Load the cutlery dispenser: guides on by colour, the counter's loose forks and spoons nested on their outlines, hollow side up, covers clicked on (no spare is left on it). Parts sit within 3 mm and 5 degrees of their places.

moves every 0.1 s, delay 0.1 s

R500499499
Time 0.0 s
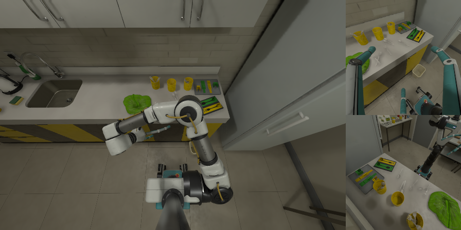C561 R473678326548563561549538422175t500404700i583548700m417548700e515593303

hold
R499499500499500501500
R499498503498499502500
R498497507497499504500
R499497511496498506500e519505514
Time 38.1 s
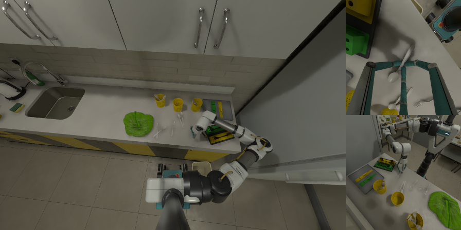C561 R547750337498599513402500482009t500487698i508506696m492505697e629677290

Rt500491503i515506505m485507505
Rt500496501i509504503m497502501
Rt500499500i506503502m502499499
R500500499t500507499i498499501m507496498
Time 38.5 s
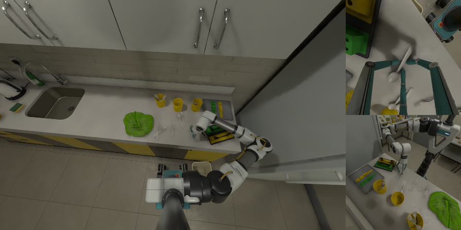C561 R547750337497599513402500482027t500479700i514508699m480511701e629677290

Rm506497499
R500499499t500506500i497498501
Rt500505500i497498500m504498500
Rt500505500i496497500m504498500
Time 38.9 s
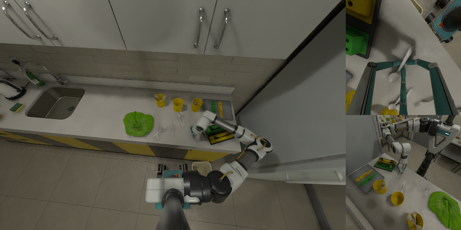C561 R547750337497599513402500482016t500486700i512508699m487508699e629677290

Rt500501499i496497500m504498500
Rm499500500
Ri496497500
Rt500505499i498498499m504497499
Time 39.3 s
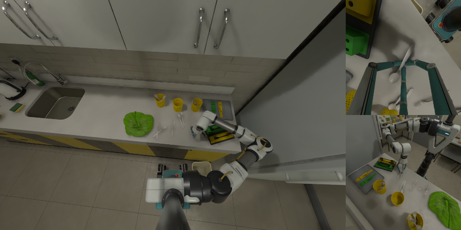C561 R547750337497599513402500482011t500487700i509506700m490507700e629677290

Rt500508498i495496497m508495497
hold
Ri496495498m503496499
Rt500506498i498495499m500496500
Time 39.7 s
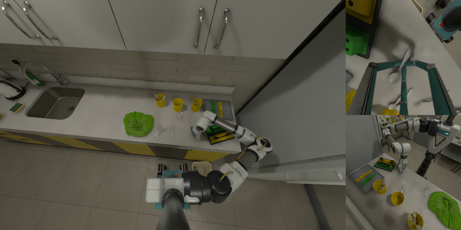C561 R547750337497599513402500482006t500488699i506506698m494506698e629677289

hold
Ri499494499m500495499
hold
R499497499
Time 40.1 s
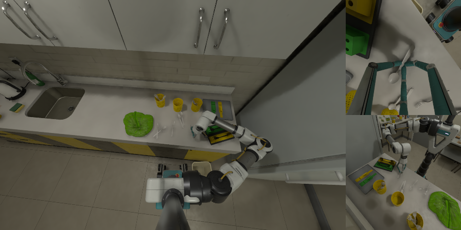C561 R547750337497599513402500482007t500488699i506505698m493505699e629677289

R499490499
R500479500501499500500
R505465500506495499500
R513457500513489496500
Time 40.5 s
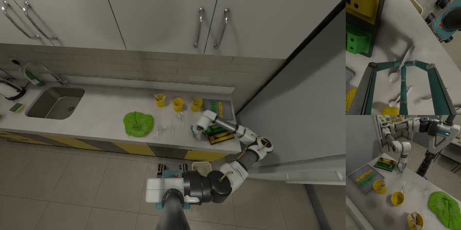C562 R547747337497599513402500481007t500488699i506505699m493505699e629676289

R525458500520480490500
R535464501524471484500
R544472504521464478500
R550479507515461474500
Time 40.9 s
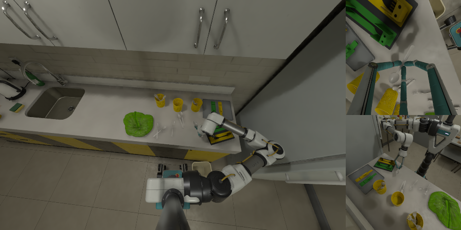C561 R557733340503593536411518459007t500488699i506505698m493505699e635669281

R554485509509460470500
R555490510505460468500
R555494511500460467500
R555497511494460469500
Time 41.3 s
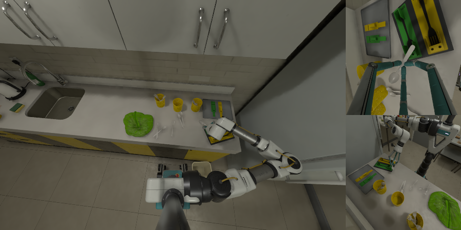C561 R574728343512587549443546432007t500488699i506505698m493505699e641662264

R554501513485460476500
R552503514477462485500
R546505514470466498500
R537506513466471509500
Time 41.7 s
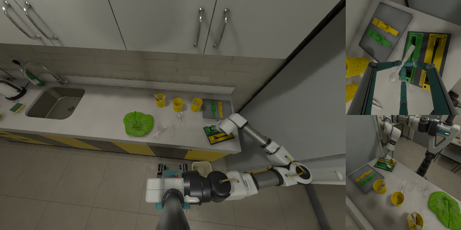C561 R593728348516589543495544410007t500488699i506505698m493505699e644659254

R527507512466477517500
R519509510471483518500t500507498i500494499m499496500e492509536
R511511506481490514500
R505511502490495507500
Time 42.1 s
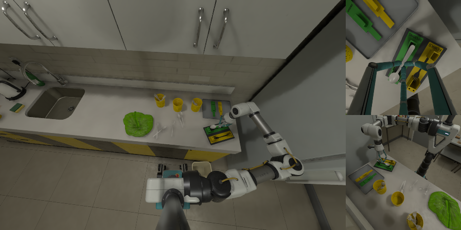C561 R602732349494600507520508402007t500488699i507505699m493505699e642662262

R501508499
R499505498499499500500
hold
R499500499
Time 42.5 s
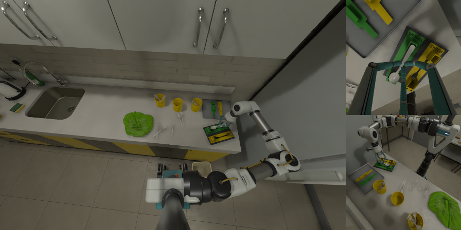C561 R603736349487599498524501403007t500488700i507505699m492505699e640662266

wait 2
R499500499500500502500
R500503499500500504500
R501508498500500504500
R501512498500500503500
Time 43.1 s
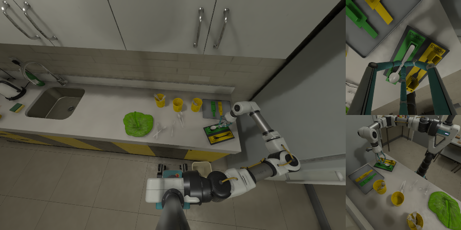C561 R604736349485599498524501403007t500488700i507505699m492505699e640663266

R499514499
R499514499500500501500
R498513499
R499511499
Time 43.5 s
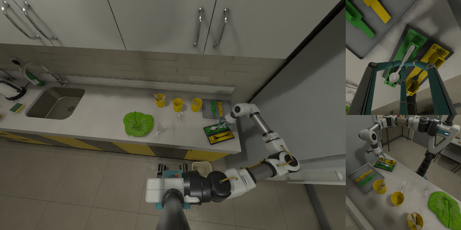C561 R604741349482598497524502403007t500488700i507505699m492505699e640664265

R499510499
R499508499
R499506499
R499504499
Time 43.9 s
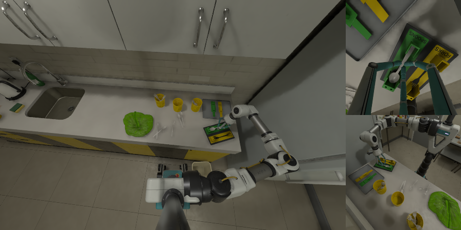C561 R604745349482598497524502403007t500488700i507505699m492505699e640665266

R499502499
R499501499
hold
hold
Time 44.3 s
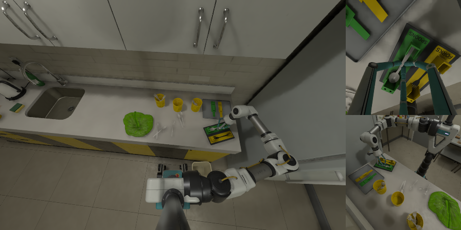C561 R604747349482598497524502403007t500488700i507505699m492505699e640665266

hold
Rt500506498i500496499
Rt500502500i500499500m500499500
Rt500499500i501500500m499500500
Rt500499500i501500500m499501500
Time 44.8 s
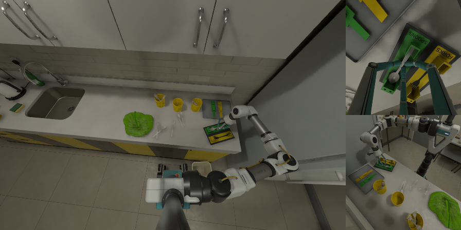C561 R604747349482598497524502403008t500487700i507505699m492505699e640665266

Rt500498500i502501500m498501500
Rt500498500i503501500m497501500
Rt500495499i507503500m494503500
Ri507503500m494503500
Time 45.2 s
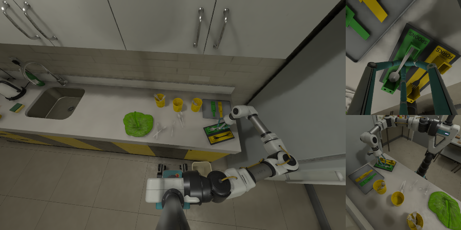C561 R604747349482598497524502403011t500485700i508506699m491506699e640665266

Rt500497500i506503501
Ri503501501m497501501
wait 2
Ri502501501
hold
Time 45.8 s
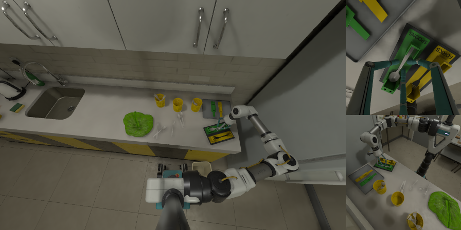C561 R604747349482598497524502403026t500480700i516509699m483509700e640665266

hold
hold
Ri502501501
R499500499i503501501
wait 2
R499492499
R498484499501501499500
R494473499506503496500
R488467498512506490500i499500500
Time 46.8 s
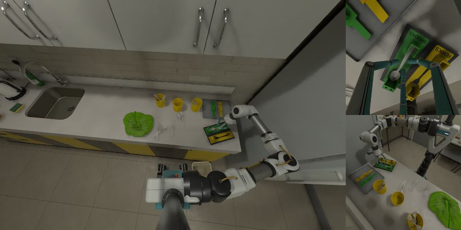C562 R604744349483598498524502403027t500480700i518510700m483509700e640665265

R477470498522511484500
R465478499530516480500i499499499
R452485502536521483500
R443489505537524491500
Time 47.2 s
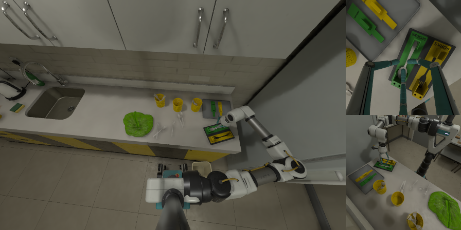C561 R597735351503597525513524404026t500480700i517510700m483509700e642661259

R436491509530526503500
R433491513521527514500
R433493516512527522500e486513545
R433495516507526526500
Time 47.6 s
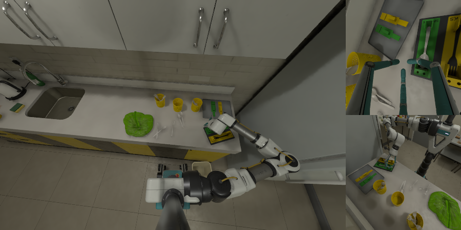C561 R580732356514585551488553416026t500480700i517509699m483509700e641663266

R434497515504525527500
R433498515503525527500
R433500515502525527500
R433501516500525527500e470521543
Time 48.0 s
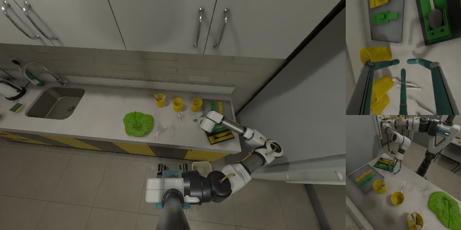C561 R554731363503584555444547431026t500480700i517509699m483509700e633669283

R433502516494526526500e464521546
R435503518486526523500e455520550
R439505520475526516500e443518557
R445507520466524509500e432511560
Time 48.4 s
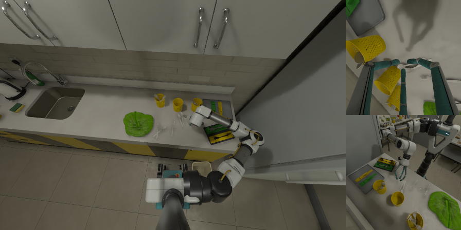C561 R531733368494588547415520451026t500480700i517509699m483509700e621677300

R455508517463519502500
R465510513466514497500
R478512507476509496500
R489512502487505497500
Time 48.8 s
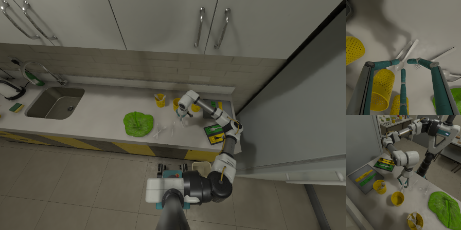C562 R518737371498600509406501467026t500480700i517509699m483509700e597679319

R497509499
R500505499
hold
hold
